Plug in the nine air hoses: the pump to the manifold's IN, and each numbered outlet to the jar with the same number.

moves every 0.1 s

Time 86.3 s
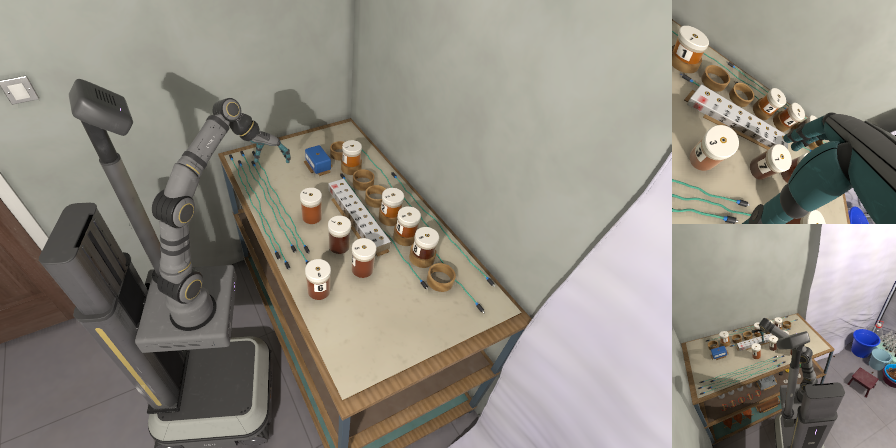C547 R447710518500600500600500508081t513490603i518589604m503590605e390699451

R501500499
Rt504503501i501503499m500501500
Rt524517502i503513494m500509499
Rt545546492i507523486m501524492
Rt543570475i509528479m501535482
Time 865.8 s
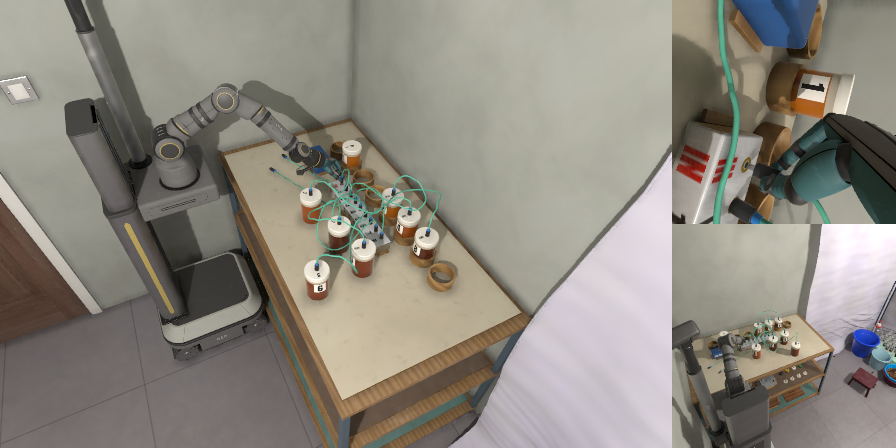C547 R504775572564568465541507591003t515527605i513548607m505538552e406689573

R500504500
R500503500
R500503499
Rt501517494
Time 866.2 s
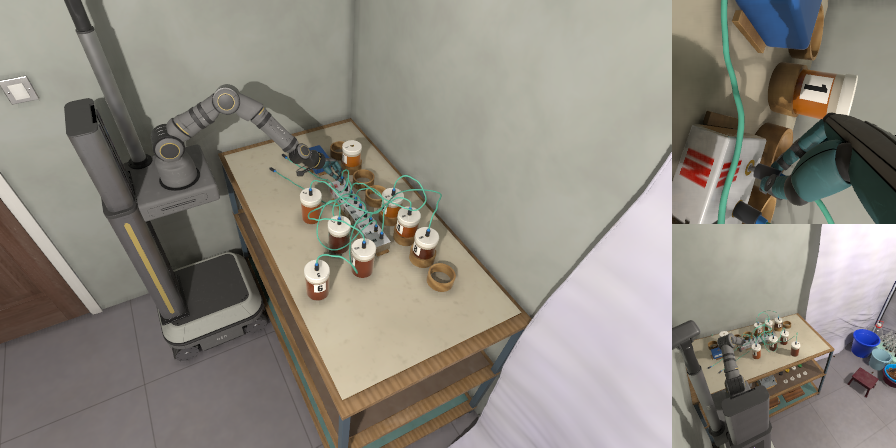C547 R504776573564568466541507591003t514527605i513548607m505538552e406690573

R500502499t502519493i503485495
Rt502521492i503482494
Rt502522491i503480493
Rt502524490i503478491
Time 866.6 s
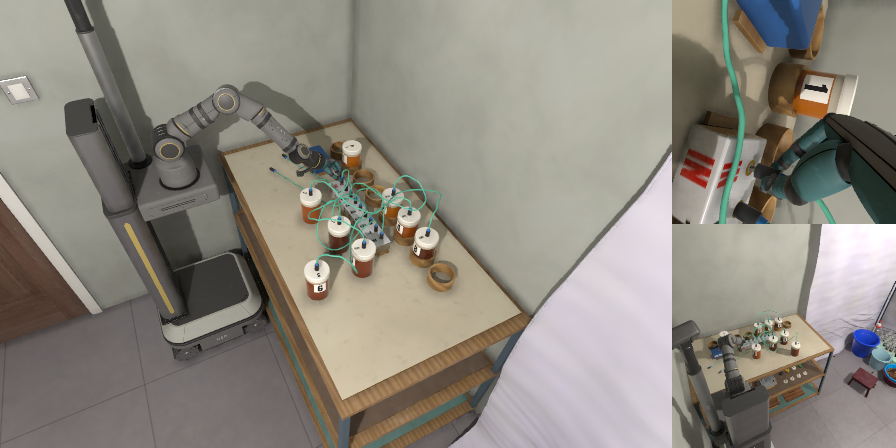C547 R504777573564568466541507591003t514528605i514548607m505538552e406690573

Rt504529487i505473488
R500502498501500500500t504533483i505467483
R500502497503500501500t505533482i506466482
R500503497504500501500t505534482
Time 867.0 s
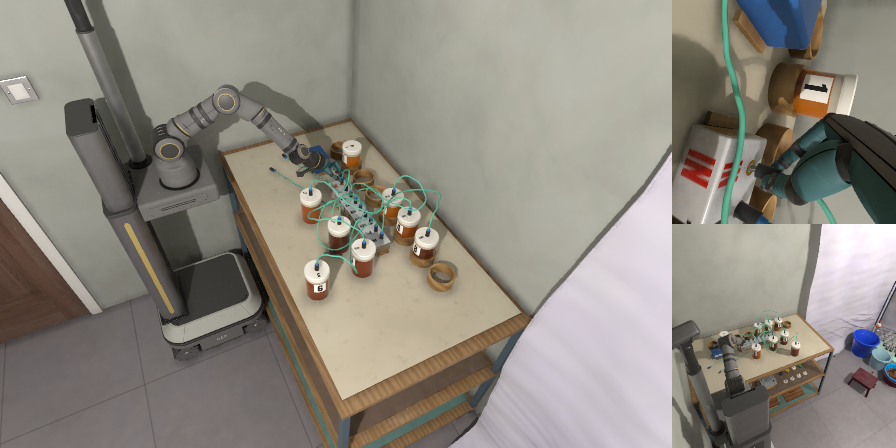C547 R504777572564569467541505591001t514529605i513548607m505538552e407690573

R500505497504500501500t504532483
R500508498
R500510498
R500511498
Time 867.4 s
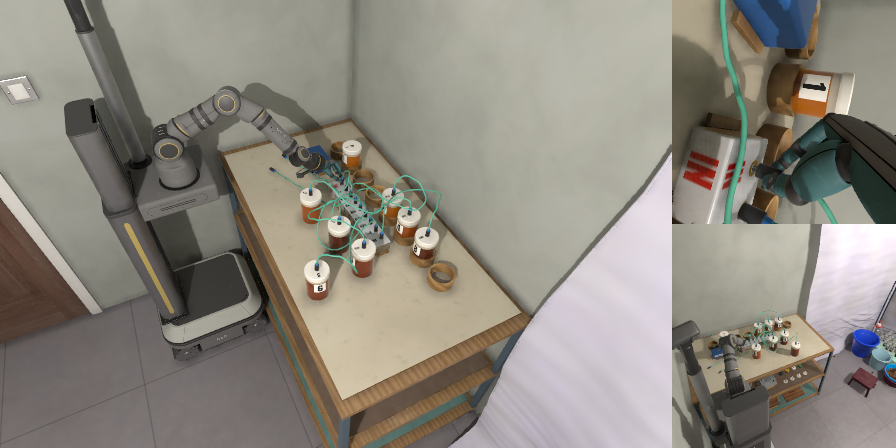C547 R504778572564570469541502591001t514529604i513549607m505538552e407691572

R500510498
Rt507532483
hold
hold
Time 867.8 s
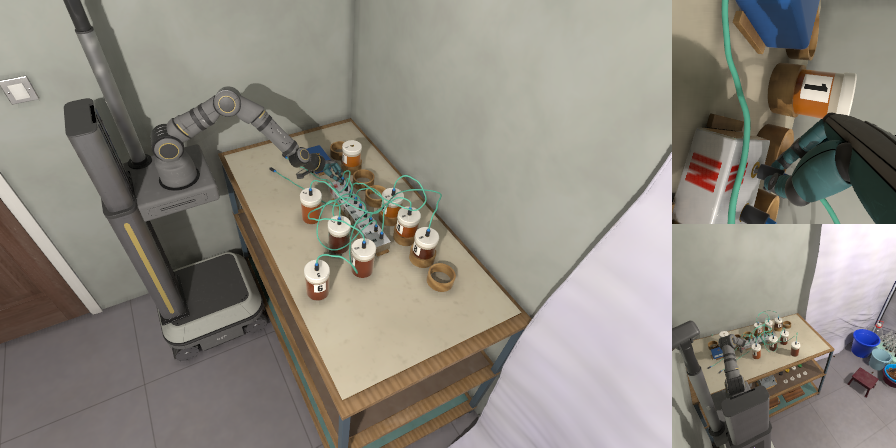C547 R504778572565570469541502591001t512530604i513549607m505538552e408691572

hold
R500509497501500501500
R500510497502500501500
R499511497
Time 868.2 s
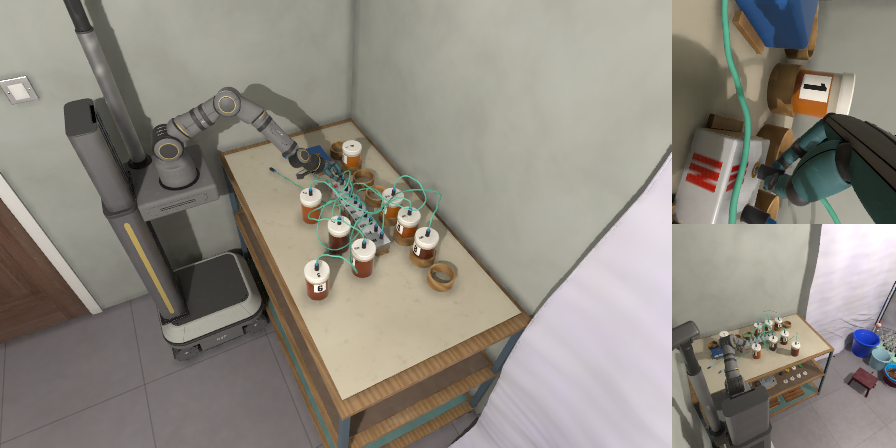C547 R504778572565570471541500591001t512530604i513549607m505538552e408691571

R498512497502501502500t505530485i508463480
R499512496
R500511495
R503508495
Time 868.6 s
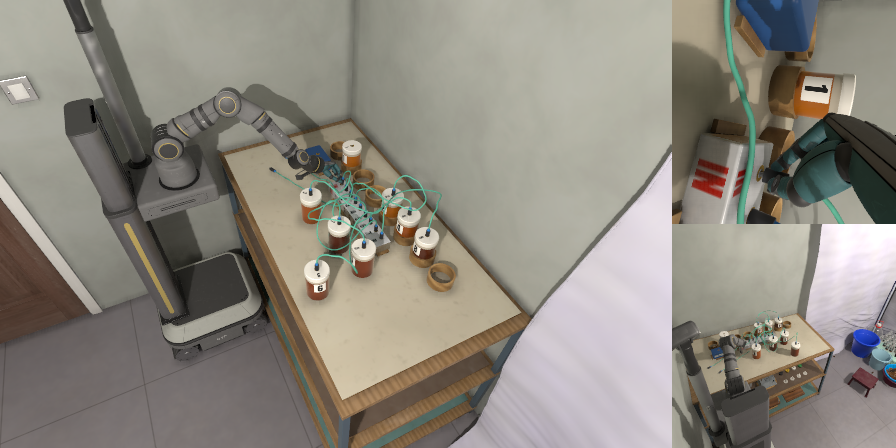C547 R504779572565571472541499591000t508530604i513548607m505538552e408692571

R504508495
R504508497
R503508498
R502505497
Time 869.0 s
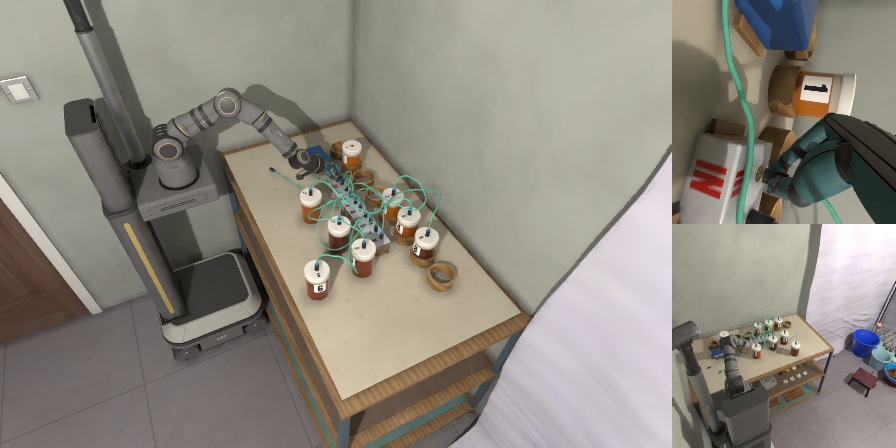C547 R504779573564571472541499591000t508530604i513547606m505538552e408692571

R501502496
R501500496i507466481
R502496498t508523488i504480486
Rt507515493i502491493
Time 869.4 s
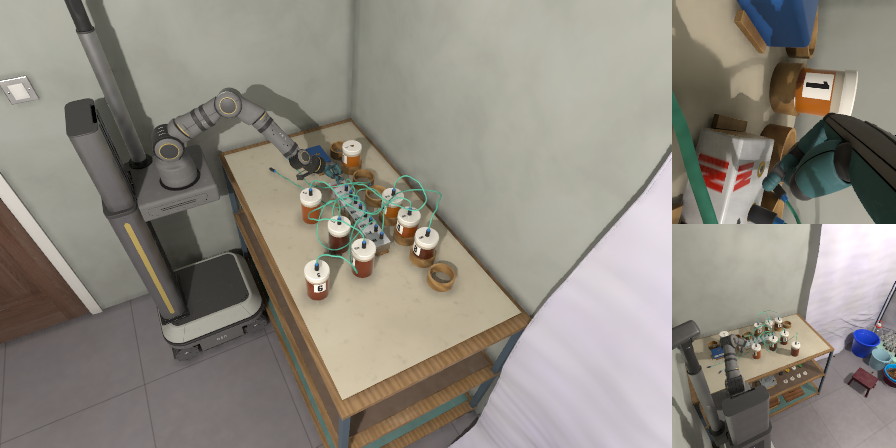C547 R504779572564571471542500591000t509548597i518523596m505538552e408692571

Rt507513494
Ri502494495
hold
hold
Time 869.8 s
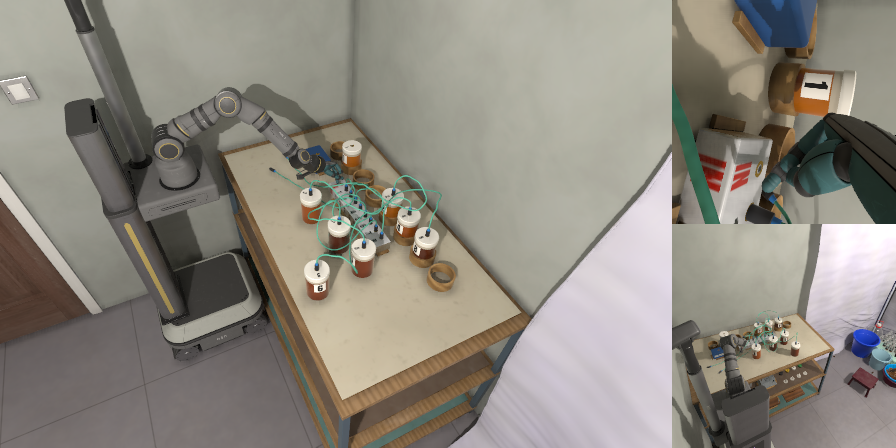C547 R504779572564572471542500591000t510550597i518521594m505539553e408691571

Rt505507497i500498499m500499499
Rt503499501i499506505m500501498
Rt502492504i498512508
R500499500t502491503i499513507m500500499
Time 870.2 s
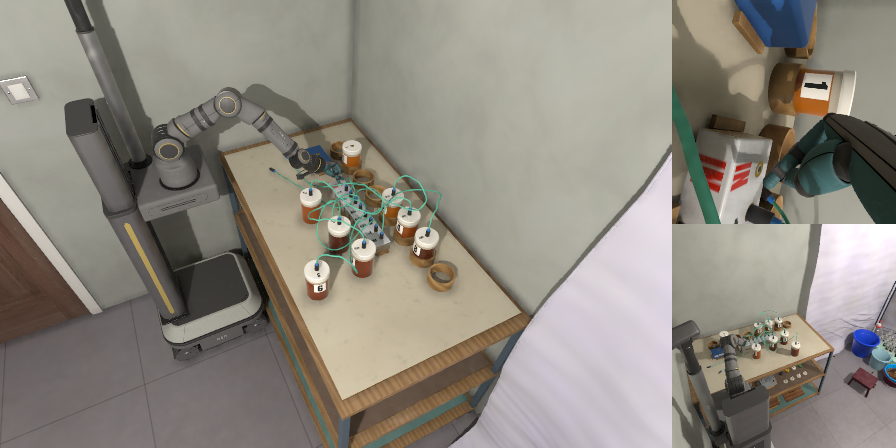C547 R504779572564572471542500591000t509546599i517528599m505540552e408691571

R500497499t501484504i498519507m500498503
R499495500t501477504i499527507m500495506
R497491501t500476504i498531506m500496508
R493487504t503481503i499524503m500498507
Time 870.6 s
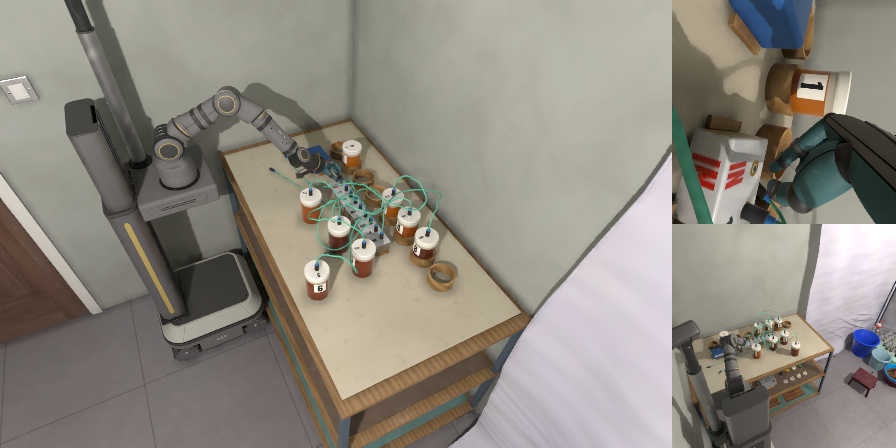C547 R504777572564572471542500591006t509525603i515552608m505535558e407690570

R490482505i499513499m500501505
R485475508t502497501i499504498m500501503
R480466511500500501500
R476458513501502503500t502500501i499500500
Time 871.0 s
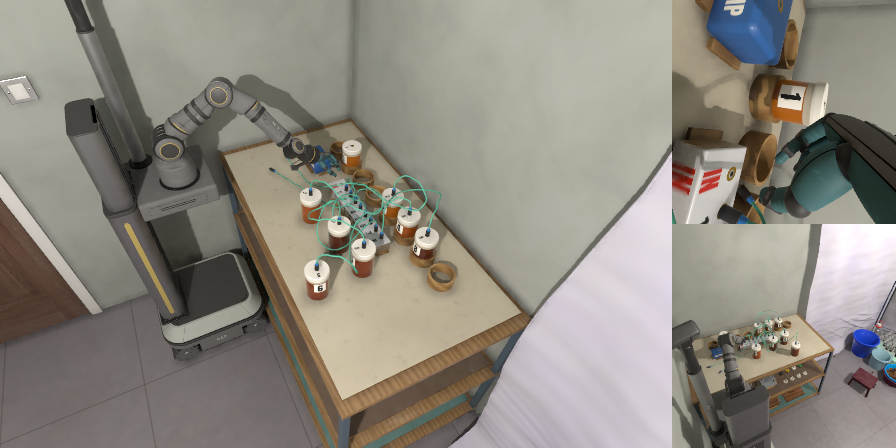C547 R498768575563572471542500591016t511519604i514559606m505536562e402682571

R476453513503504505500t501501500e466462495
R479452511504506507500t501501500e467466490
R482455510504506508500t501501500i499499499e470472489
R485461508503506507500
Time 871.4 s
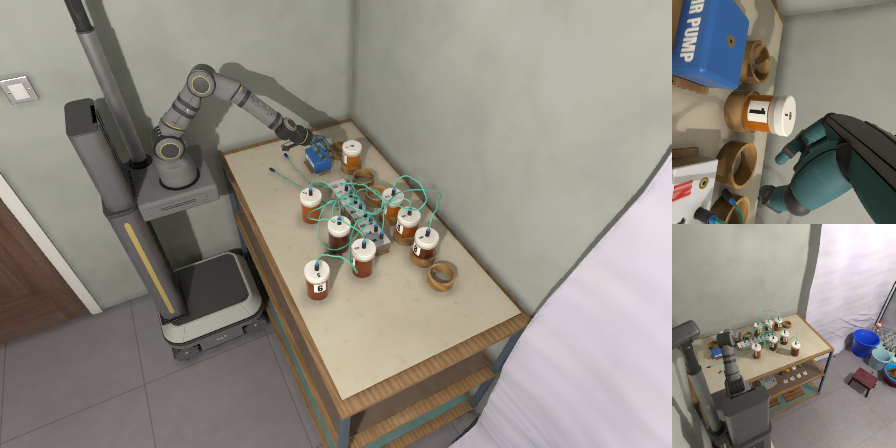C547 R490752579556578470547500588015t512520604i513558606m505536562e391670568

R489469506503505506500
R492479504
R496490502501502502500
hold
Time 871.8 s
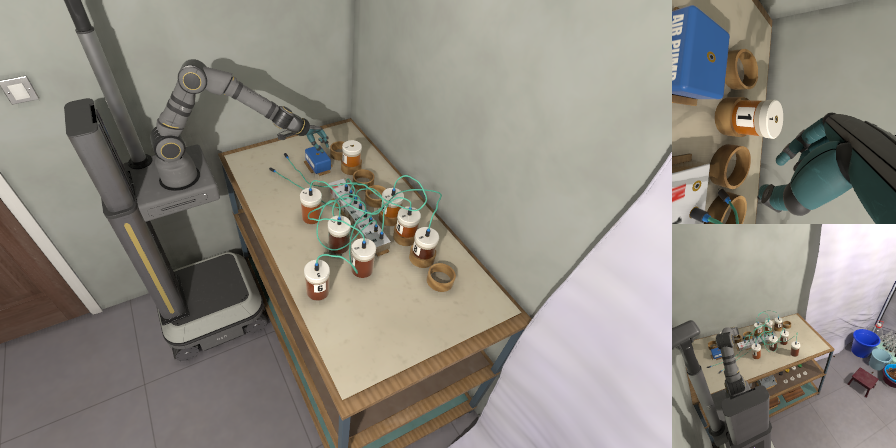C547 R488745580552580470551500586014t512520604i513558605m505536562e385666567

R500500500
hold
hold
R495502502502502504500
R489505505505503507500
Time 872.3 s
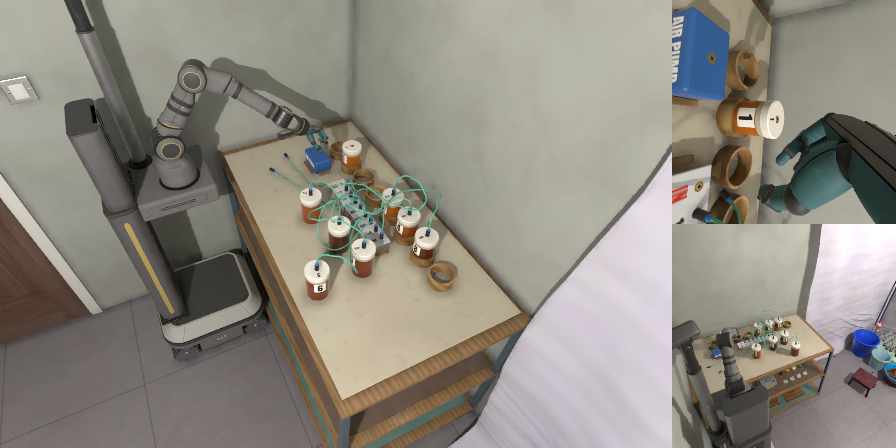C547 R487745581549582470552500586014t512520604i513558605m505536562e385666568

R481508509508505512500
R476511512511507515500
R473512515512508517500
R472513517513508517500
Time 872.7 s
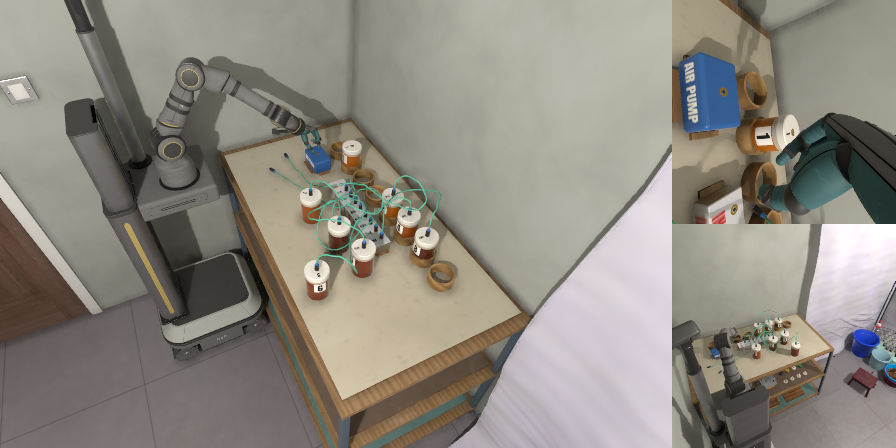C547 R478749585532592478559499581014t513520604i513558605m505536562e383665570

R473514518514508517500
R474514519514508516500
R474515521515508516500
R474514522515508516500
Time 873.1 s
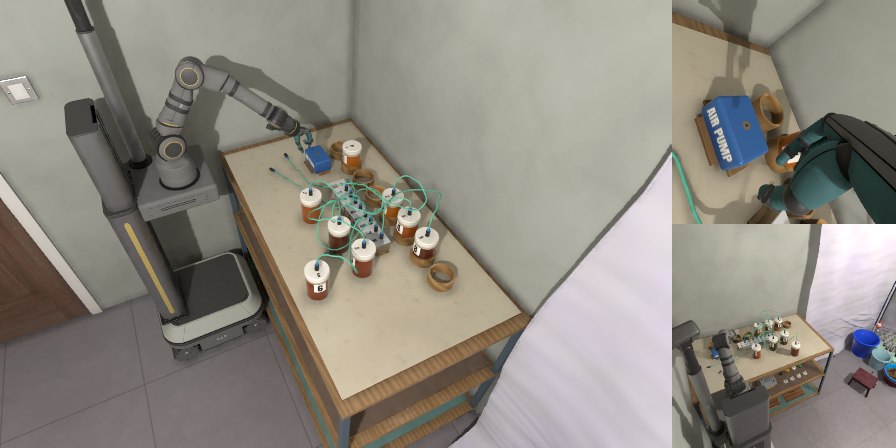C547 R468755593512599492566498575014t513520604i513558605m505536562e382665571

R475514523516508515500
R476514523516508515500
R478515524516508514500
R479515524516508514500
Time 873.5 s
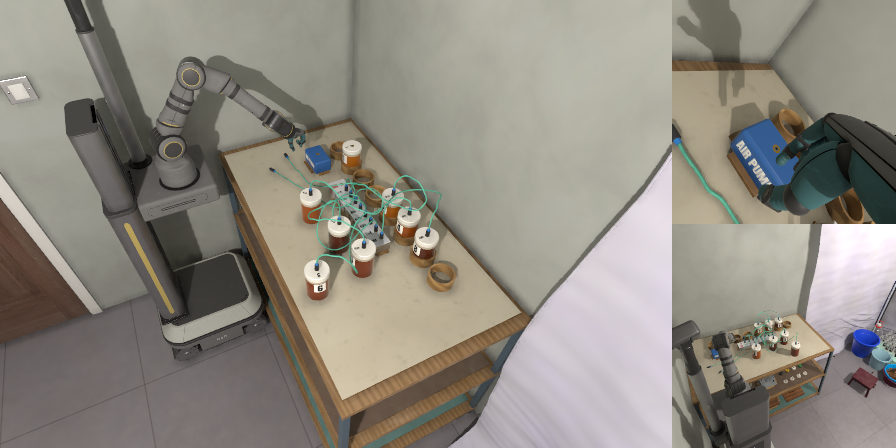C547 R459760601495599511574497567014t513520604i513558605m505536562e382666572

R480515525517508514500
R481516525518508513500
R483516525518507513500
R484516525518507512500
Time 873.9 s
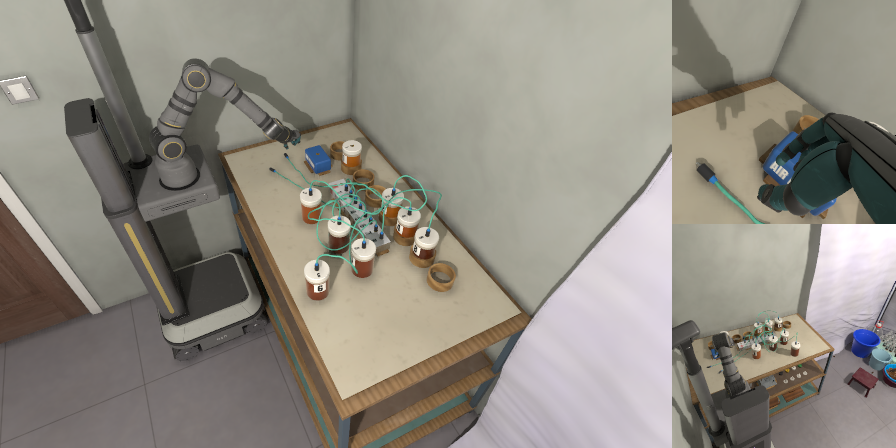C547 R452765611481593532580496559014t513520604i513558605m505536562e386668573

R485516525518507512500
R487516524519508511500
R489517523519508511500
R491517521519508510500
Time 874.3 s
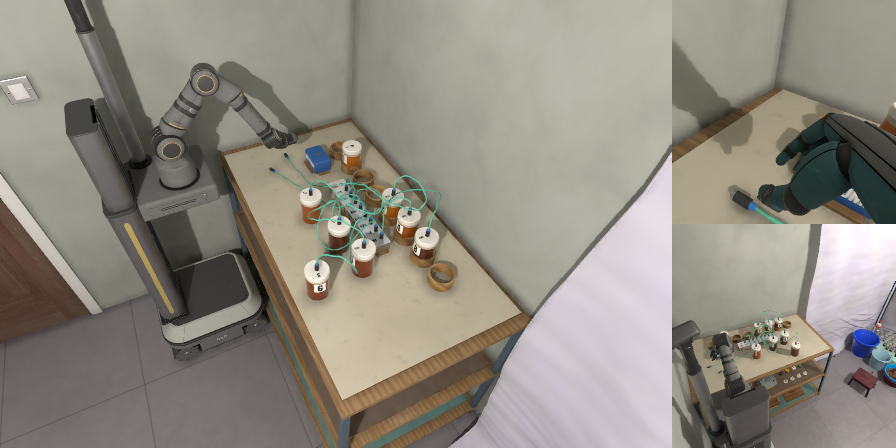C547 R447770620473580553586495551014t513520604i513558605m505536562e391672574

R493515519517507508500
R494512515515506506500
R496509511512504505500
R497506508509503504500
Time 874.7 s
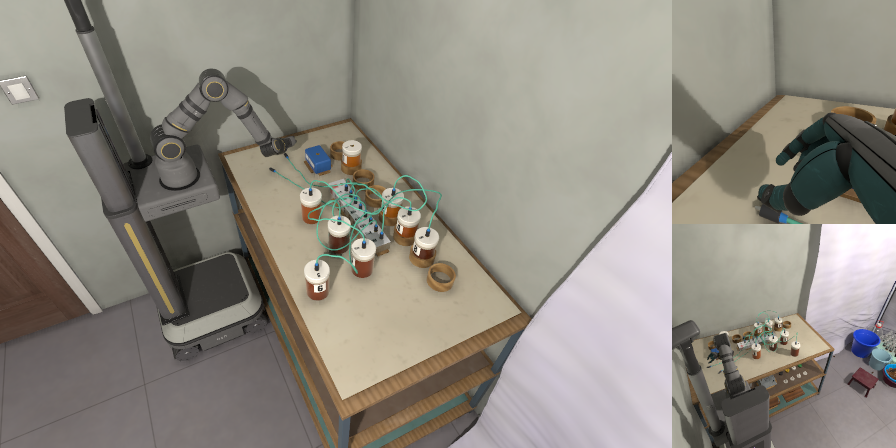C547 R445774626471568568590494544014t513520604i513558605m505536562e397678575

hold
hold
R500500500
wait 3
R501512499500499500500
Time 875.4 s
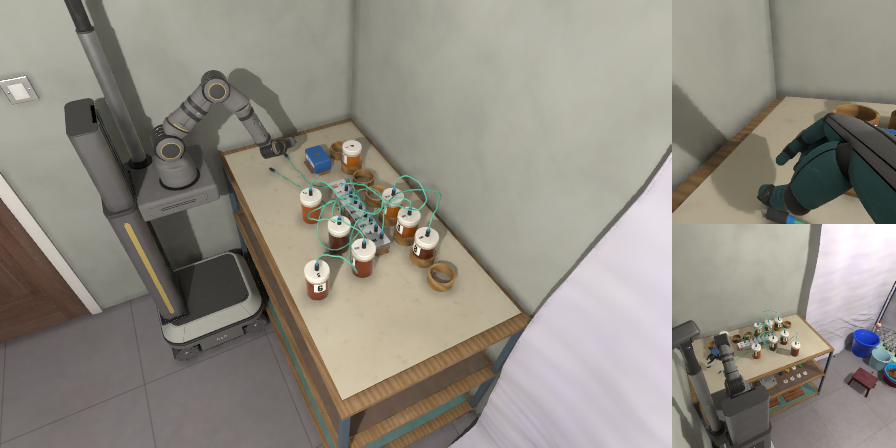C547 R444775627471565570590494543014t513520604i513558605m505536562e398680576

R501525498
R501537498500498500500
R501538498
R500532498
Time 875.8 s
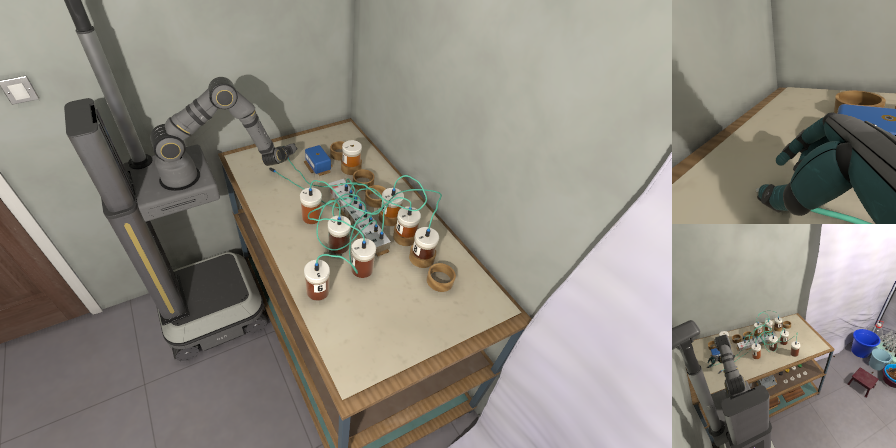C547 R445785627470565570589494544014t513520604i513558605m505536562e403687577

R501524498
R500515499
R500510500
R500506500
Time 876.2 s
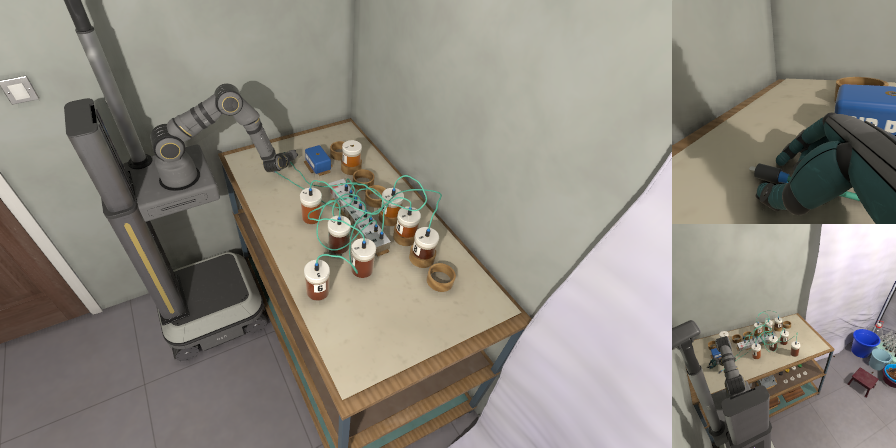C547 R445791626470565570589494544014t515520604i513558605m505536562e406693577

hold
Rt497503500i500496500
R499504502
hold
Rt496504500i499495500
Ri500494500
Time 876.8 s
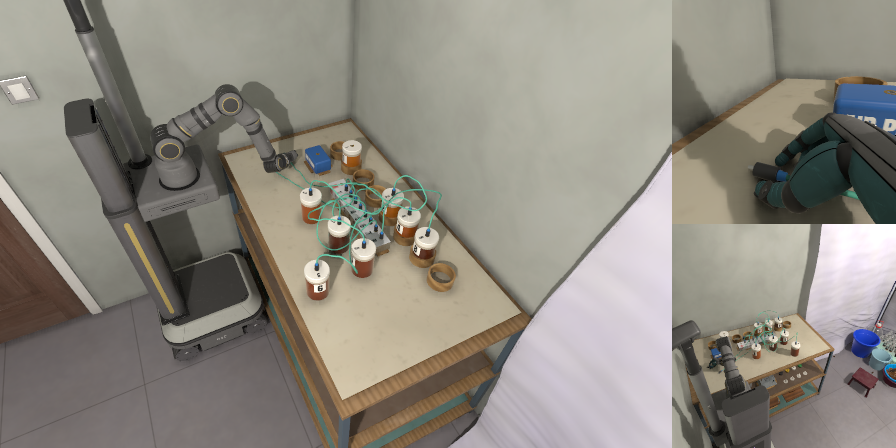C547 R445791626470565570589494544013t516521605i513557606m505536562e407693577

Rt496505500
Rt496506499i500492499
Ri500491499
Rt496507499i500490499
Ri501490499
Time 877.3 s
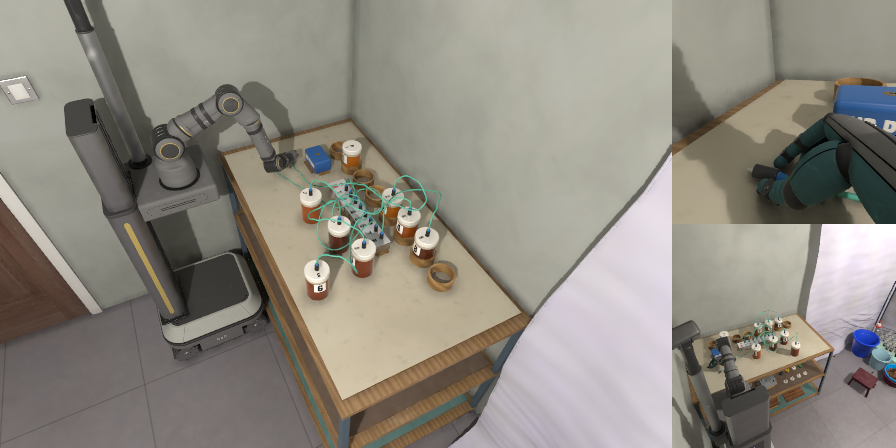C547 R445791626471565570590493544008t515524605i513554607m505536562e407693577

Ri501489499
Rt497504500i501488498
Rt497505500
hold
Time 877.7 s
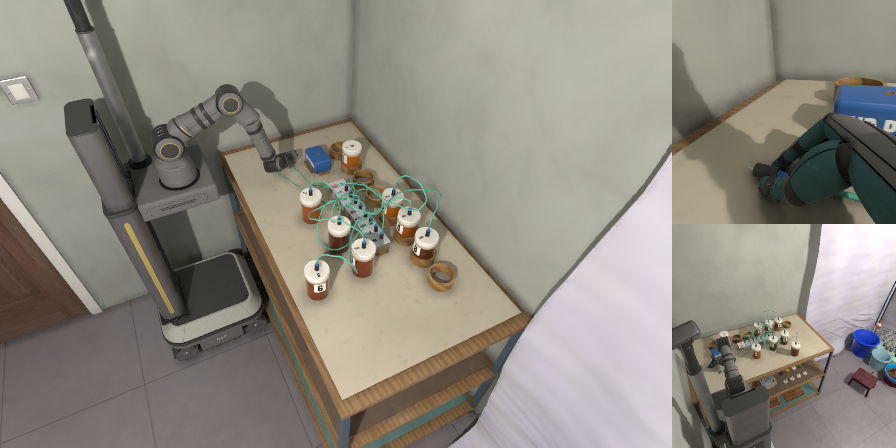C547 R445791626470565570589493544003t516527605i513549607m505536562e407693577

Rt498508497i502485495m500500499
Rt499517493i504475490m500500498
R498505502499500500500t500525488i506468484m500500497
hold
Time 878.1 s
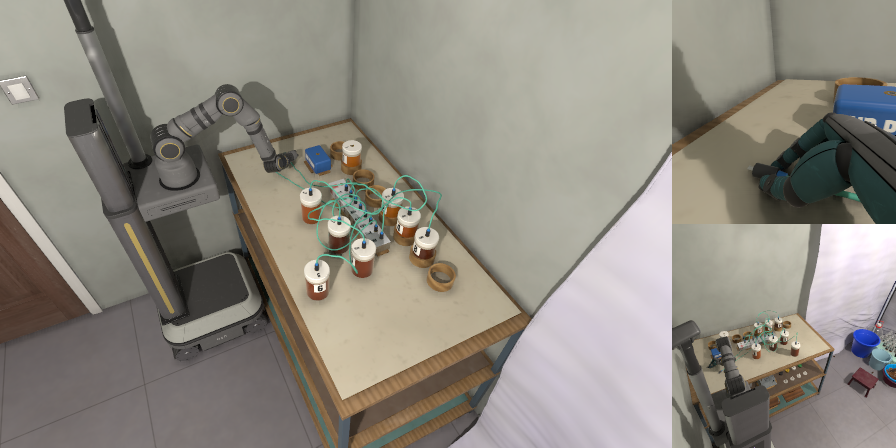C547 R445791626470565570589493544002t516528604i514548607m505536560e407693577

Rm500500497
hold
Rm500500497
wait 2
Rm500500498
hold
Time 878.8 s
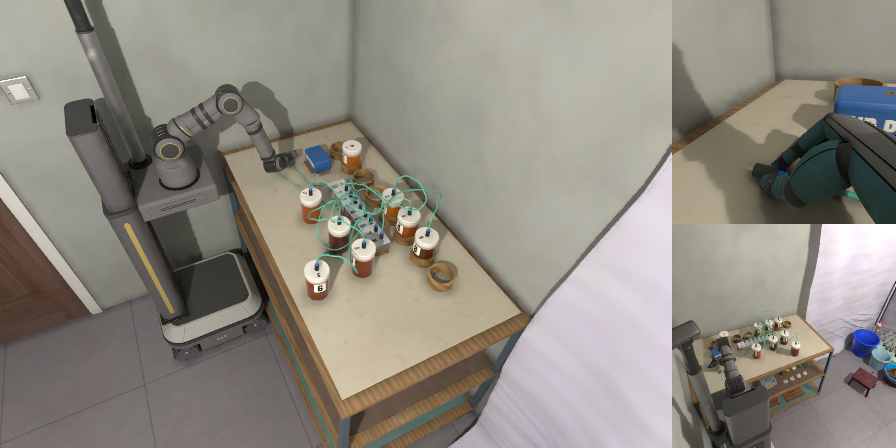C547 R445791626471565570590493544002t516528604i514548607m505536555e407693577

hold
R498499501t500523490i505470485m500501498
R497492501499499500500
R496479502499498500500t500522491i505471486
R496465502500497498500t500519493i505475489m500501499
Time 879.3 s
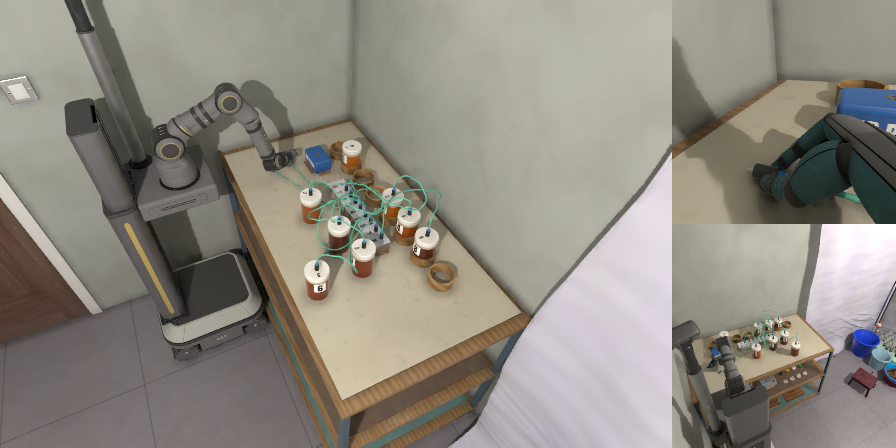C547 R444789626470566569589493545002t515528604i513547607m505537553e405691577

R496454502500495497500t499512497i503483494
R494449503501494496500t499511497i503484495
R493445503501493496500t499515495i503482493
R492444504501493496500t501519493i500482492
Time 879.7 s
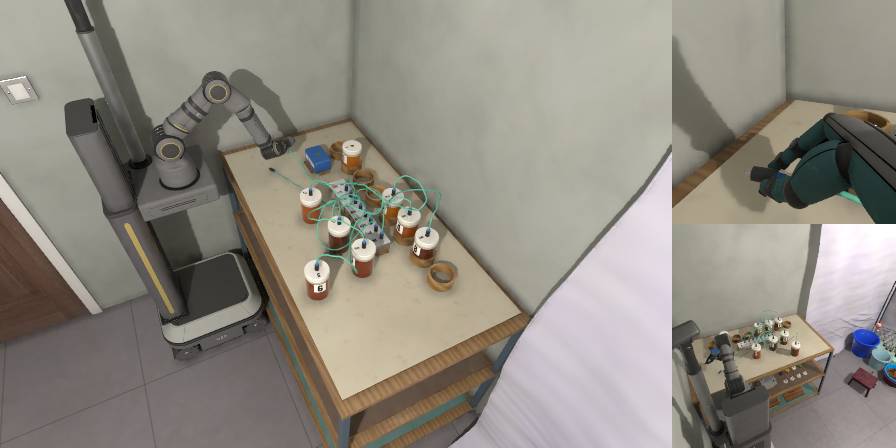C547 R443773627469567568586489550005t513525605i515545606m505538553e397678574

R492444504501492495500t503523492i502481492
R491444504501491495500t504526490i503481492
R489445503501490494500t504526489i503477489
R489445503502490494500t504525490
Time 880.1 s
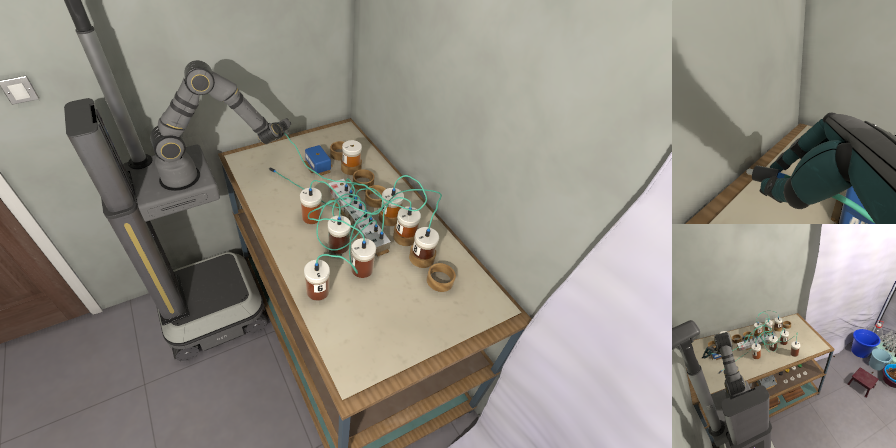C547 R439753629467568565580483558003t514526605i514546606m505538553e387668570

R488445504502489493500t504523491
R488445504503489493500
R487445504503489493500
R487445503503489493500
